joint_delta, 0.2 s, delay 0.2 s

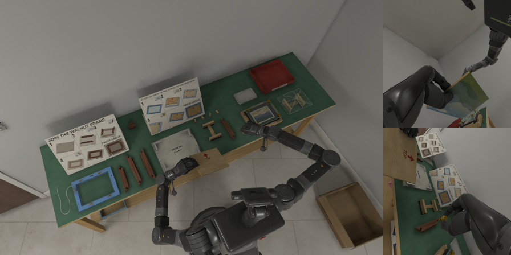R joints 72 82 -77 118 79 -33 -11, 462 -306 232, 38 0 -93, 66 70 27, 4, tips 15 33 124, 16 58 126, 6 45 63, -10 43 56, -22 42 51. L joints 20 29 -29 89 -28 66 82, 392 48 220, 1 -98 -20, 0 20 -98, 0, tips 16 -33 123, 21 -49 125, 6 -47 124, -12 -46 121, -27 -48 109. Torso joints 391. Base. Camera -67 314 1709, 41 -20 -89, -42 -91 1

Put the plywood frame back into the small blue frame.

R500500500500500500501496t501514496i503485495m500500500r500500500l500500500 L500499501499501501499500t500472488i498518491m499510494r501503498l500500500 B534628501
